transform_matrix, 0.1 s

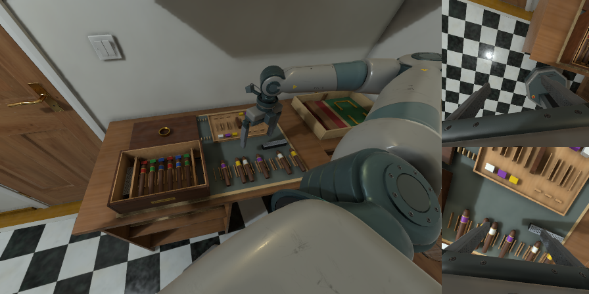R 392 -444 930, 0 1 -100, -14 -99 -1, 128. L 483 375 1102, 0 0 -100, 0 -100 0, 128. Base. Head -37 50. Camera 115 -46 1435, 51 -38 -77, -60 -80 0
right matrix: 0.990 -0.139 0.004 0.392 -0.139 -0.990 0.006 -0.444 0.003 -0.006 -1.000 0.930; gripper: 0.128
left matrix: 1.000 0.001 -0.001 0.483 0.001 -1.000 -0.001 0.375 -0.001 0.001 -1.000 1.102; gripper: 0.128
base: 0.000 0.000 0.000
head: -0.641 0.880

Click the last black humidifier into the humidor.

right matrix: 0.947 -0.321 -0.001 0.366 -0.321 -0.947 -0.001 -0.520 -0.001 0.001 -1.000 0.918
left matrix: 1.000 0.001 0.000 0.483 0.001 -1.000 0.000 0.374 0.000 0.000 -1.000 1.103
head: -0.639 0.880
